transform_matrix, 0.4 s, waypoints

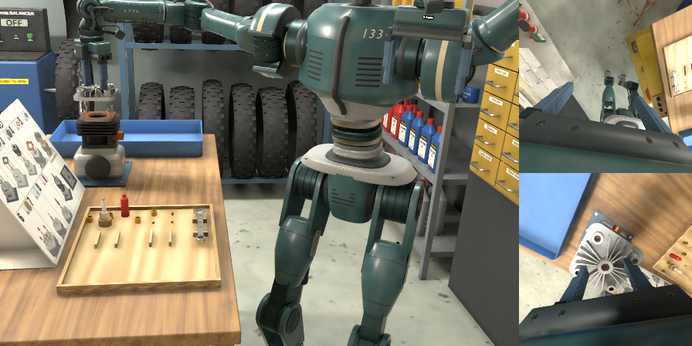R 183 -721 280, -1 0 -100, 14 99 0, 63. L 346 232 440, 0 0 -100, 0 -100 0, 110. Base. Camera 1278 451 617, -81 -46 -36, -51 86 3
right matrix: -0.990 0.141 -0.011 0.183 0.141 0.990 -0.001 -0.721 0.010 -0.002 -1.000 0.280; gripper: 0.063
left matrix: 1.000 0.000 -0.001 0.346 0.000 -1.000 0.000 0.232 -0.001 0.000 -1.000 0.440; gripper: 0.110
base: 0.000 0.000 0.000

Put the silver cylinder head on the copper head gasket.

right matrix: -0.990 0.140 -0.011 0.183 0.140 0.990 -0.004 -0.721 0.010 -0.005 -1.000 0.280; gripper: 0.065
left matrix: 1.000 0.000 0.000 0.345 0.000 -1.000 0.000 0.233 0.000 0.000 -1.000 0.440
